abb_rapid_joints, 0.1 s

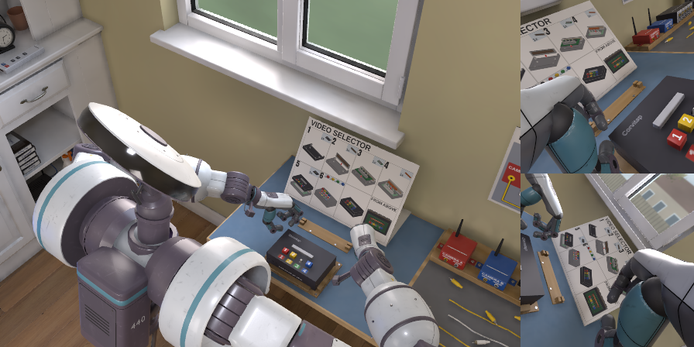R joints 42 72 -54 127 17 -32 33, 598 -249 196, 47 -2 -88, 67 65 35, 10, tips 24 37 133, 26 80 136, 9 54 93. L joints 58 48 -74 109 34 -38 47, 615 52 63, 2 -26 -96, -87 47 -14, 8, tips 24 -38 134, 27 -78 135, 9 -54 92. Torso joints 535. Base. Camera -398 -633 1549, 56 43 -71, 60 -80 -1
T_ROB_R: MoveAbsJ [42.3,71.8,-53.6,127.2,16.7,-32.0,32.7], vmax, fine, tool0;
T_ROB_R: g_MoveTo 9.7;
T_ROB_R: Set_thumb [24.3,37.0,133.1];
T_ROB_R: Set_index [26.1,79.8,135.5];
T_ROB_R: Set_middle [8.8,54.5,92.6];
T_ROB_L: MoveAbsJ [57.9,47.8,-74.1,109.4,33.7,-37.9,46.9], vmax, fine, tool0;
T_ROB_L: g_MoveTo 7.7;
T_ROB_L: Set_thumb [24.1,-38.1,133.5];
T_ROB_L: Set_index [26.5,-77.9,134.9];
T_ROB_L: Set_middle [8.7,-54.4,92.4];
Set_torso [534.6];
Set_base [0.0,0.0,0.0];

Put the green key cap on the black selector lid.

T_ROB_R: MoveAbsJ [42.3,71.8,-53.6,127.2,16.8,-31.9,32.7], vmax, fine, tool0;
T_ROB_R: g_MoveTo 10.1;
T_ROB_R: Set_thumb [24.2,37.0,133.0];
T_ROB_R: Set_middle [8.8,54.5,92.7];
T_ROB_L: MoveAbsJ [68.5,48.6,-84.8,101.9,56.3,-27.7,24.1], vmax, fine, tool0;
T_ROB_L: g_MoveTo 7.6;
T_ROB_L: Set_thumb [24.1,-38.1,133.6];
T_ROB_L: Set_index [26.5,-77.9,134.8];
T_ROB_L: Set_middle [8.7,-54.2,92.4];
Set_base [0.1,0.0,0.0];
